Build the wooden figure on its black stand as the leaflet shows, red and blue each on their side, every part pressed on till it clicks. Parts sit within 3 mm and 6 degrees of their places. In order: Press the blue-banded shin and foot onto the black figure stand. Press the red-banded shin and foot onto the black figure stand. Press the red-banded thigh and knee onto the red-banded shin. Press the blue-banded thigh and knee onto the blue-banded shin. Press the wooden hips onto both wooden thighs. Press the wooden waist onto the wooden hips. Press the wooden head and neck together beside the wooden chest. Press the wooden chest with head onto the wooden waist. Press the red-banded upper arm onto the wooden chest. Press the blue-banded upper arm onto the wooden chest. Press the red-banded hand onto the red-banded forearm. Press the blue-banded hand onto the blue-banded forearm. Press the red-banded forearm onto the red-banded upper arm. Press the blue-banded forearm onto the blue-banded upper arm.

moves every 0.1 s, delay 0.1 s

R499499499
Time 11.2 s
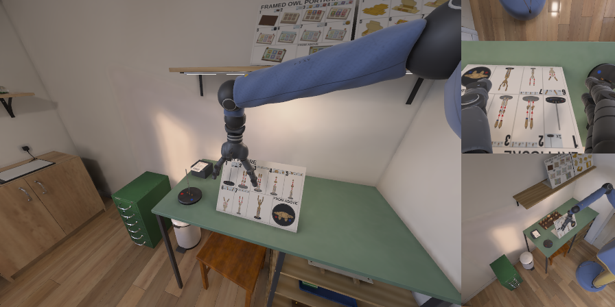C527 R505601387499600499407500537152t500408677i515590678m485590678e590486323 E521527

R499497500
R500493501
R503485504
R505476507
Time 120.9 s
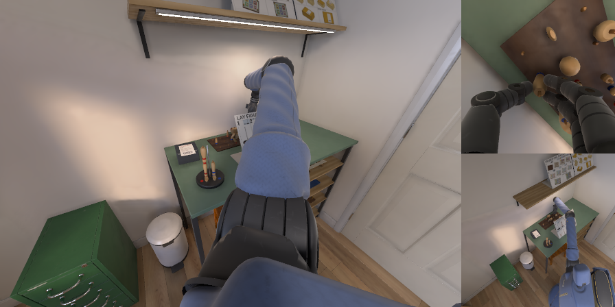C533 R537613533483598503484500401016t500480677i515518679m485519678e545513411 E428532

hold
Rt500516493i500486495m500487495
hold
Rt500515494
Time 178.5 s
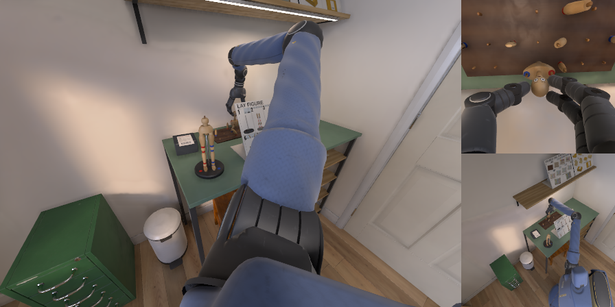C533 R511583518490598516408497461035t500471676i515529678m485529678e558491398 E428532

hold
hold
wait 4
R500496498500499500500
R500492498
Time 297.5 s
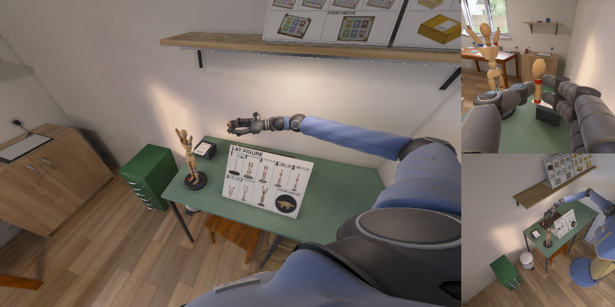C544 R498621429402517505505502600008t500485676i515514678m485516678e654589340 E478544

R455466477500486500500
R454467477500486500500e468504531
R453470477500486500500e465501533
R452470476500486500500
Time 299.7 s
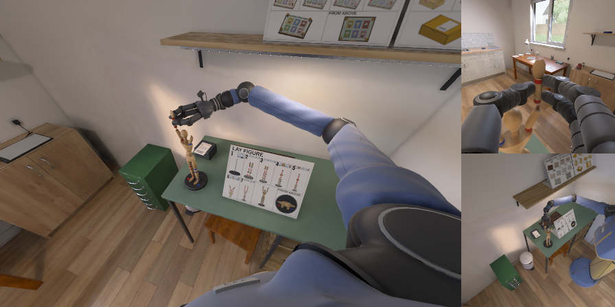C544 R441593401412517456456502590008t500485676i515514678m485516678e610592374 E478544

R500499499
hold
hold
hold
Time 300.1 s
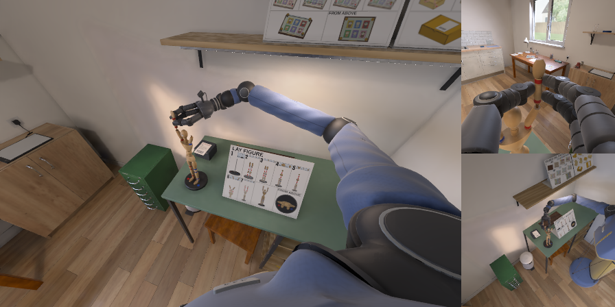C544 R441593401412518457456502590008t500485676i515514678m485516678e610592374 E478544

R500499498500501500500
R500500498
R500502499
R499503499
R499504498
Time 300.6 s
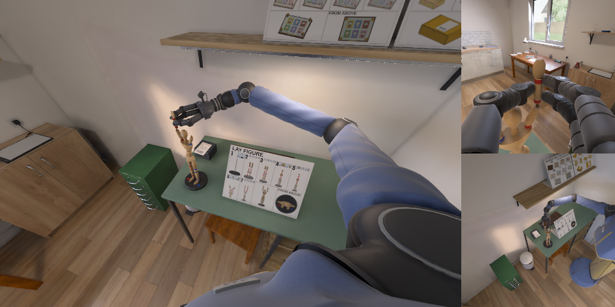C544 R441594401411517457457502590008t500485676i515514678m485516678e611593374 E478544

R499504498
hold
hold
R500499498
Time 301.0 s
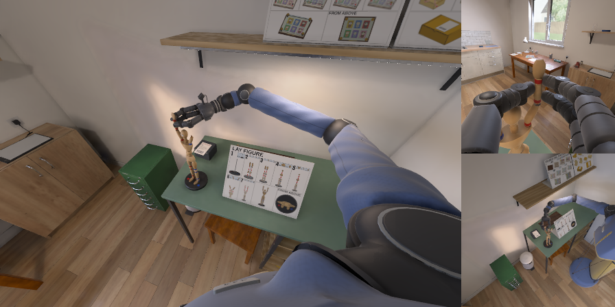C544 R441596401411517457457502590008t500485676i515514678m485516678e611593374 E478544

Re502497500
hold
hold
R499503499t500519491i500485493m500483493
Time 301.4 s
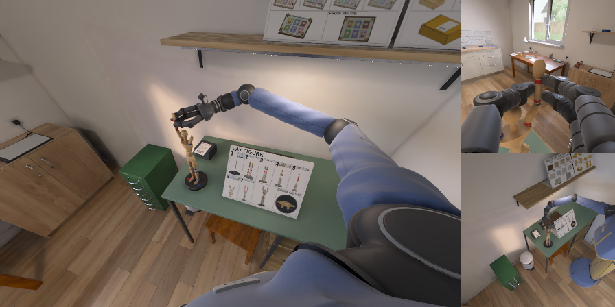C544 R441596401411517457457502590008t500485676i515514678m485516678e611592374 E478544

R499507499t500525487i500479490m500478490
R499508498t500526486m500477490
R500509498
R500511498
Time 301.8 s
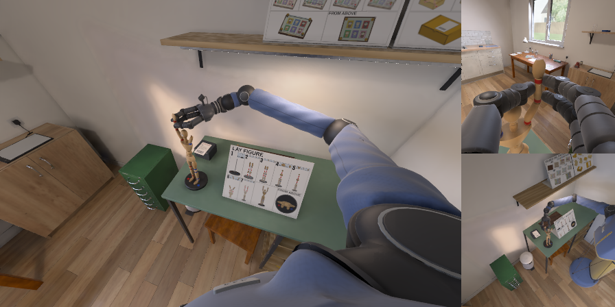C544 R441597401411517457457501590007t500485675i515514677m485516678e611594374 E478544

R500511498i500479490
hold
hold
R498502496
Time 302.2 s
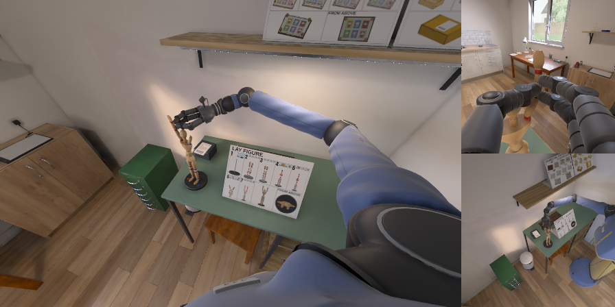C544 R441599401411517457457501590000t500493672i515509676m485510676e611594373 E478544

R498501497
R498498497
R498496497
R498496497
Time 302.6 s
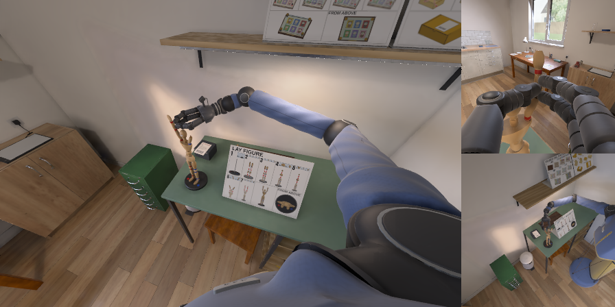C544 R441599401411517457457502590000t500493672i515509675m485510676e611594373 E478544

R498496497
R498496497501500500500
hold
hold
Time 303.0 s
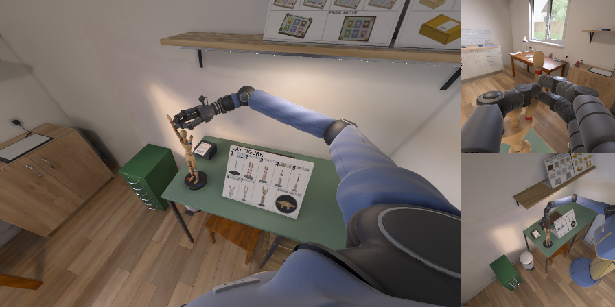C544 R441598401411518458457502590000t500493672i515509675m485510677e611593373 E478544

hold
hold
R499496497
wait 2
Rt500510495i500490496m500490495
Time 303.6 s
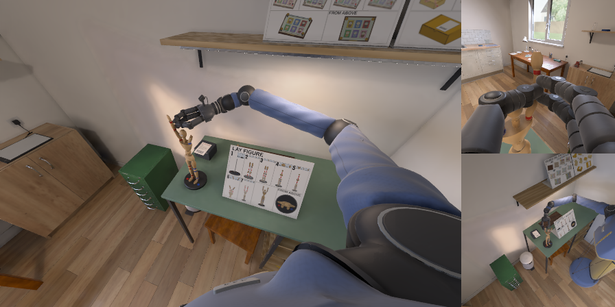C544 R441598401411518458457501590000t500497670i515506674m485506674e611593373 E478544

Rt500511495i500489496m500490495
Rt500492507i500503505m500502504
Rt500493506i500503504
R498497498t500482505i500514503m500514503
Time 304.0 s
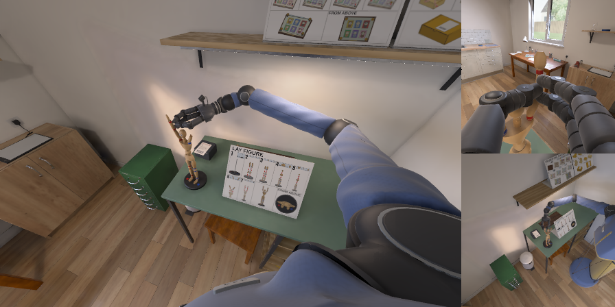C544 R441598401411518458457502590000t500493674i515508678m485506677e611593373 E478544

R499495498t500480502i500518500m500522501
R499494498i500516500m500524501
R500495497500502500500t500491500m500516501
R500497497500505500500m500504500
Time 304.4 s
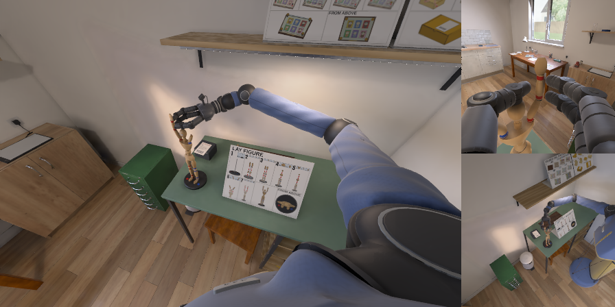C544 R442596401411518458458502591030t500474677i515525678m485528678e612593373 E478544

R501498496500508500500m500498500
R501497495500510500500m500496500
R501497494500512500500e521506486
R501497494500513501500
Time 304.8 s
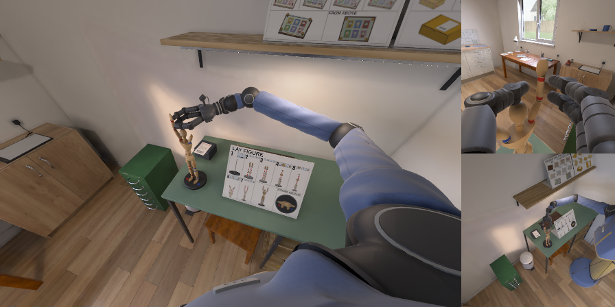C544 R442596400406518471471502596031t500473677i515526678m485526678e618596369 E478544

R501497495500512501500
R500498495500511500500
R500498497500508500500
R499498497
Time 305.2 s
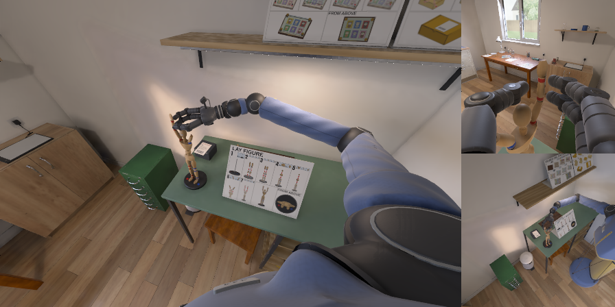C544 R442595399403518486486502599030t500473677i515526678m485525678e624598365 E478544

R499498498500501500500
R499499498500501500500
hold
hold
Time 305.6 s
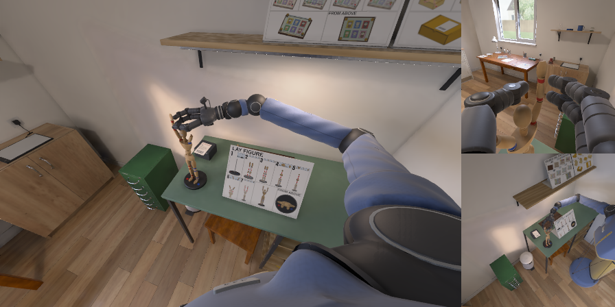C544 R442595399402518487487502599030t500473677i515526678m485525678e624598364 E478544

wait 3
R499500498
hold
R499499498
hold
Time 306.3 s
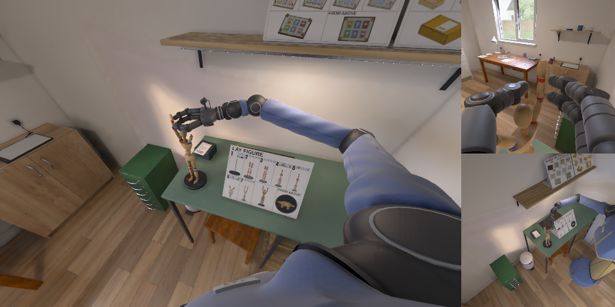C544 R442595399402518487487502599030t500473677i515526678m485525678e624598364 E478544

hold
R498499499
R496500499500500501500
R494501499500499503500
R492502499501499504500
R492501500501499504500
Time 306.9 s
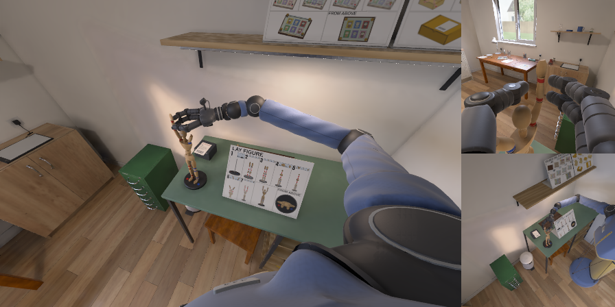C544 R441596400402515487487501599030t500473677i515526678m485525678e622601364 E478544

R494500499
R497499499500500501500
hold
hold
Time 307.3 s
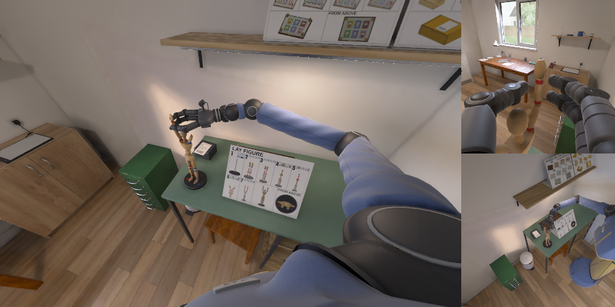C544 R439596400402512486486500599030t500473677i515526678m485525678e621602364 E478544

R499500498t500502500i500497500m500498500
Rt500505500i500495500m500495500
Ri500495500
R499499499t500505500i500495500m500495500
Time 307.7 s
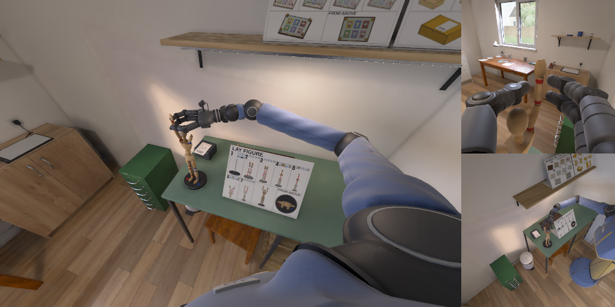C544 R439597400402512486486500599023t500477677i515522678m485522678e621602364 E478544

Rt500505500i500495500m500495500
Rt500505500i500495500m500495500
Rt500505500i500495500m500495500
Rt500505500i500495500m500495500
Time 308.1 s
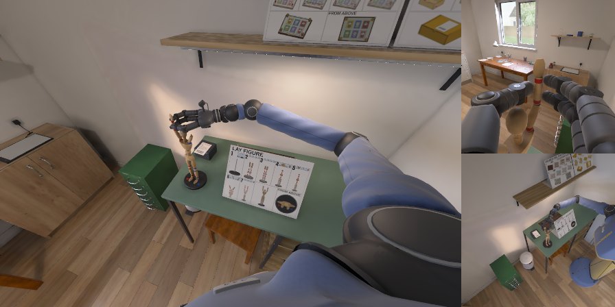C544 R439597400402512486486500599013t500482677i515517678m485517678e621602364 E478544

Rt500499500i500495500m500500499
Rt500502499i500498499m500498499
Rt500506497i500496498m500495498
R499498498500497500500t500511496i500495497m500492498
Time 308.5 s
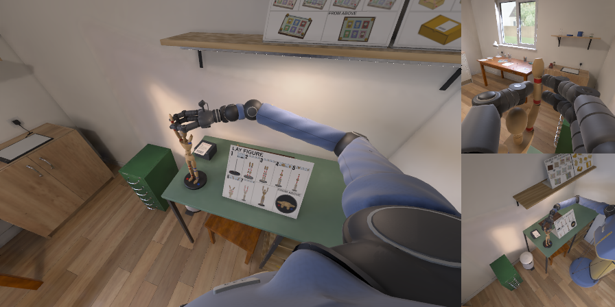C544 R439597400402512486486500599011t500482677i515515678m485517678e621602364 E478544

R499498499500494500500t500511496i500494497m500492497
R499498500500491500500
R498498500500489500500m500491497
R498498500500488500500i500493498
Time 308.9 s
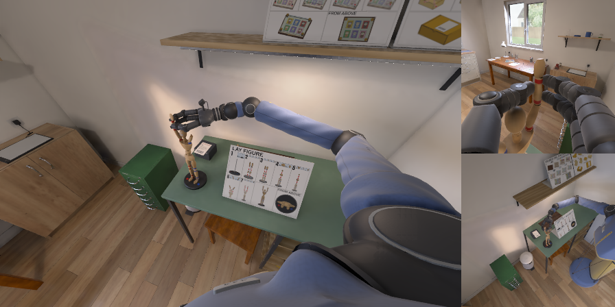C544 R438597400404512475475501597009t500484676i515515678m485517678e617601367 E478544

R498499500500488500500
R499499500500490500500e487489511
R499499499501492500500
R499498499
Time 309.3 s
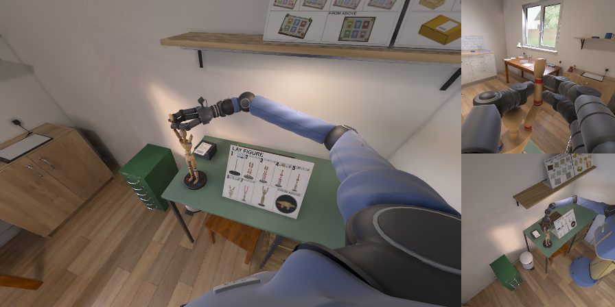C544 R439597400409511461461500592009t500484676i515515678m485516678e612598371 E478544

hold
R499498498500500499500
hold
hold
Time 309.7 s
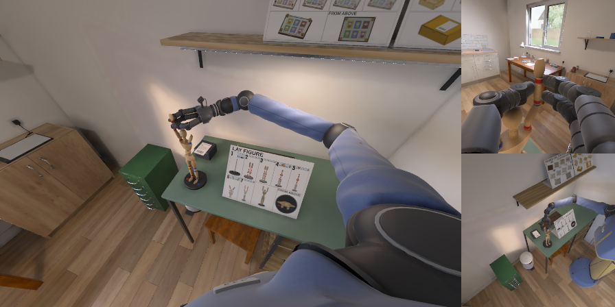C544 R438597400409512460460500591009t500484676i515515678m485516678e611597372 E478544

R499500498500502500500
R500499498500505500500
R501499497500506500500
R501498497500506500500
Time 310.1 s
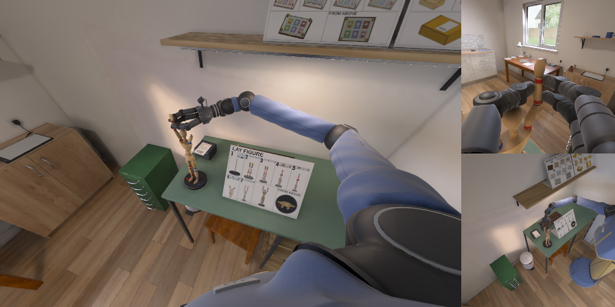C544 R439597400407512465465500594009t500484676i515515678m485516678e614598370 E478544

hold
hold
hold
hold
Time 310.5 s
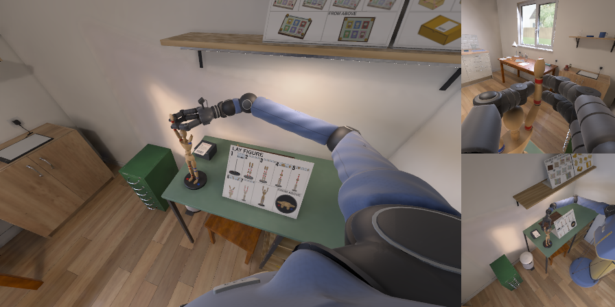C544 R439597400406512468468501595009t500484676i515515678m485516678e615599369 E478544

R499498498t500506498i500494498m500493498
Rt500502499i500498499m500498499
R499499498t500499500i500501500m500501500
Rt500498500i500502500m500502500
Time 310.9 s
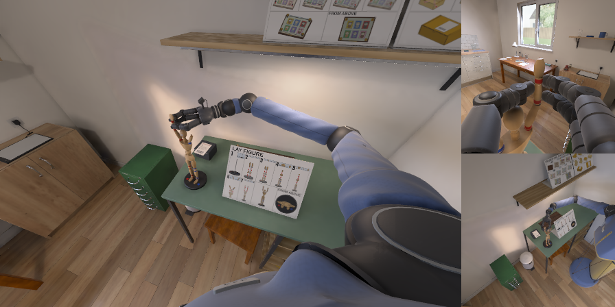C544 R439597400406512468467501595011t500483676i515515678m485517679e615599369 E478544

Rt500497500i500504500m500503500
Rt500496500i500504500m500504500
Rt500492500i500509500m500508500
Ri500507500m500506500
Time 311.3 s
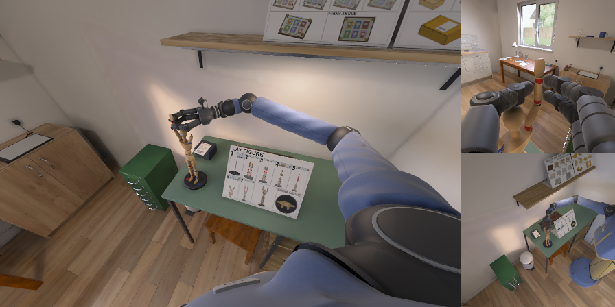C544 R439597400406512468467501595020t500478676i515520678m485522679e615599369 E478544

Rt500495500
hold
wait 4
R499496498
R499492498500500501500
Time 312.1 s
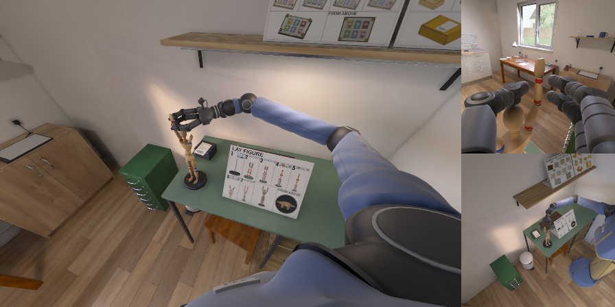C544 R439597400406512468467501595030t500473677i515525678m485526679e615599369 E478544

R499485498
R500479498500500502500
R500474498499500502500
R499473498499500502500
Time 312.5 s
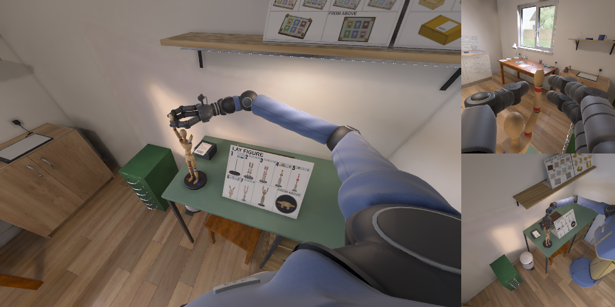C544 R439591400406510468468500595030t500473677i515525678m485526679e615598370 E478544

R499470498499500503500
R499472498499500503500e501494502
R500477496e502496501
R501482493500500502500e503499499
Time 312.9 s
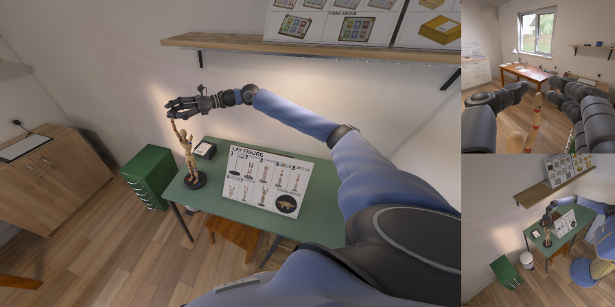C544 R439579400406506468468500595030t500473677i515525678m485526679e614596371 E478544

R503490488499500502500
R505496485499500502500
R504500486
R503500490500500501500
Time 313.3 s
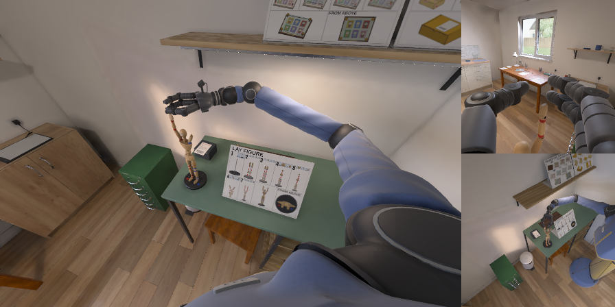C544 R440576396405504468468500595030t500473677i515525678m485526679e617597369 E478544

R501499494
hold
hold
hold
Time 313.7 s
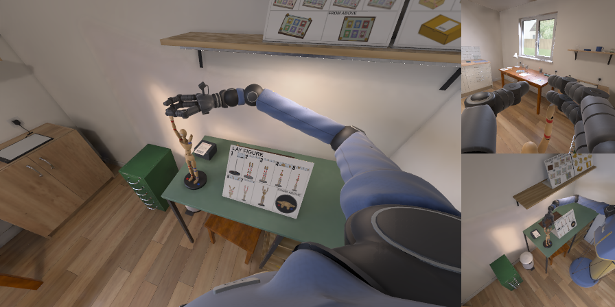C544 R441576394405503468468500595030t500473677i515525678m485526679e618598368 E478544

R499501498
R498504498
R498505498
R499505498
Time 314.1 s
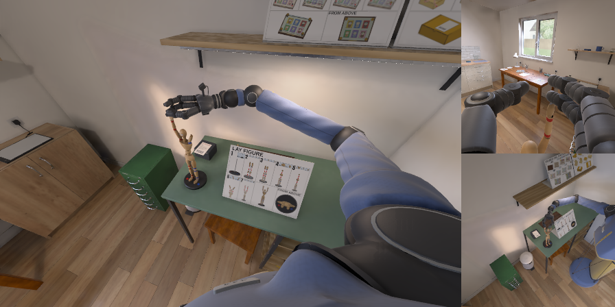C544 R440577394405503468468500595030t500473677i515525678m485526679e618598368 E478544

R500504498
R499503498
R499503498m500500499
hold
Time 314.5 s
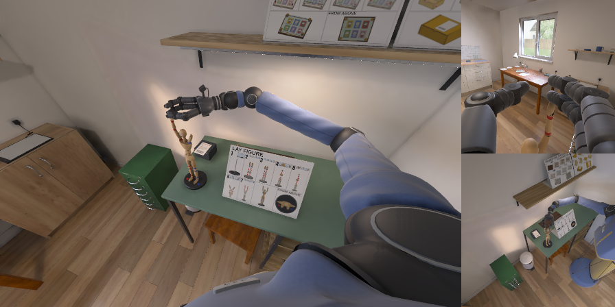C544 R440579394405503468468500595030t500473677i515525678m485526679e618599368 E478544

hold
hold
R498504499
R498507499m500499500
